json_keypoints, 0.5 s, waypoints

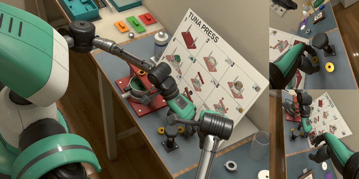R 465 -218 169, 0 -1 -100, 64 76 -1, 34, tips 15 22 124, 23 71 126, 6 71 125, -10 40 66, -21 39 60. L 494 -70 16, 1 -1 -100, -41 91 -1, 46, tips 15 -16 124, 24 -77 126, 6 -77 126, -10 -40 66, -21 -39 60. Base. Camera 19 -672 1041, 30 60 -74, 89 -46 -1
{"right": {"points": [465.5, -217.4, 289.5, 447.6, -238.9, 169.7, 482.4, -197.8, 169.3], "thumb": [15.0, 22.2, 124.2], "index": [23.3, 70.9, 125.7], "middle": [6.0, 71.2, 125.3], "ring": [-9.7, 40.1, 65.8], "little": [-21.5, 38.9, 59.7]}, "left": {"points": [493.4, -69.1, 136.2, 480.6, -39.7, 16.0, 507.6, -100.0, 16.5], "thumb": [15.1, -16.2, 124.1], "index": [23.7, -77.2, 125.6], "middle": [6.0, -77.2, 125.6], "ring": [-9.7, -39.6, 65.6], "little": [-21.0, -38.8, 59.6]}, "base": [0.0, 0.0, 0.000]}

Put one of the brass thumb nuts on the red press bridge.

{"right": {"points": [465.5, -217.5, 289.5, 447.7, -239.0, 169.8, 482.3, -197.9, 169.3], "thumb": [15.2, 21.6, 123.7], "index": [23.2, 70.2, 124.7], "middle": [6.0, 71.3, 124.7], "ring": [-9.8, 40.8, 65.1], "little": [-20.7, 39.2, 59.2]}, "left": {"points": [493.2, -68.9, 134.2, 480.6, -39.4, 13.9, 507.8, -99.9, 14.5], "thumb": [15.2, -15.9, 124.2], "index": [23.7, -77.3, 125.6], "middle": [6.0, -77.3, 125.6], "ring": [-9.8, -39.7, 65.1], "little": [-21.6, -38.7, 59.6]}, "base": [0.1, 0.7, 0.000]}
